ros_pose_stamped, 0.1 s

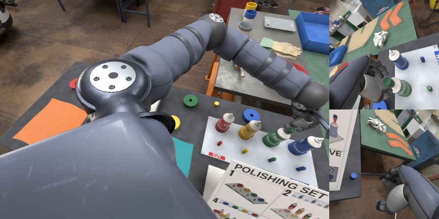R 508 -423 973, 0 0 -100, 98 22 0, 46, tips 15 16 124, 21 77 125, 4 77 125, -12 78 122, -27 80 109. L 608 64 1005, 0 0 -100, -95 30 0, 32, tips 15 -23 125, 24 -70 125, 6 -70 125, -10 -40 66, -21 -39 60. Base. Head 65 58. Camera 79 62 1497, 22 48 -85, 91 -42 0
right_pose: {position: {x: 0.5075, y: -0.4230, z: 0.9728}, orientation: {x: -0.625, y: -0.781, z: -0.001, w: 0.001}}
right_gripper: {position: 0.0460}
right_thumb: {thumb_x: 0.0147, thumb_y: 0.0164, thumb_z: 0.1245}
right_index: {index_x: 0.0210, index_y: 0.0774, index_z: 0.1253}
right_middle: {middle_x: 0.0041, middle_y: 0.0773, middle_z: 0.1248}
right_ring: {ring_x: -0.0124, ring_y: 0.0782, ring_z: 0.1217}
right_little: {little_x: -0.0274, little_y: 0.0804, little_z: 0.1093}
left_pose: {position: {x: 0.6084, y: 0.0644, z: 1.0055}, orientation: {x: 0.592, y: -0.806, z: 0.001, w: 0.001}}
left_gripper: {position: 0.0317}
left_thumb: {thumb_x: 0.0152, thumb_y: -0.0232, thumb_z: 0.1246}
left_index: {index_x: 0.0241, index_y: -0.0697, index_z: 0.1254}
left_middle: {middle_x: 0.0058, middle_y: -0.0701, middle_z: 0.1253}
left_ring: {ring_x: -0.0096, ring_y: -0.0401, ring_z: 0.0657}
left_little: {little_x: -0.0213, little_y: -0.0390, little_z: 0.0595}
base: {forward: 0.0000, left: 0.0000, turn_left: 0.000}
head: {pan: 1.135, tilt: 1.013}

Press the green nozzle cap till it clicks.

right_pose: {position: {x: 0.5076, y: -0.4227, z: 0.9730}, orientation: {x: -0.625, y: -0.781, z: -0.001, w: 0.001}}
right_thumb: {thumb_x: 0.0147, thumb_y: 0.0163, thumb_z: 0.1244}
right_index: {index_x: 0.0209, index_y: 0.0783, index_z: 0.1252}
right_middle: {middle_x: 0.0041, middle_y: 0.0775, middle_z: 0.1249}
right_ring: {ring_x: -0.0124, ring_y: 0.0780, ring_z: 0.1217}
right_little: {little_x: -0.0272, little_y: 0.0805, little_z: 0.1091}
left_pose: {position: {x: 0.6086, y: 0.0642, z: 1.0163}, orientation: {x: 0.592, y: -0.806, z: 0.001, w: 0.001}}
left_gripper: {position: 0.0318}
left_thumb: {thumb_x: 0.0145, thumb_y: -0.0233, thumb_z: 0.1246}
left_index: {index_x: 0.0241, index_y: -0.0698, index_z: 0.1254}
left_middle: {middle_x: 0.0058, middle_y: -0.0702, middle_z: 0.1252}
left_ring: {ring_x: -0.0097, ring_y: -0.0400, ring_z: 0.0657}
left_little: {little_x: -0.0211, little_y: -0.0391, little_z: 0.0596}
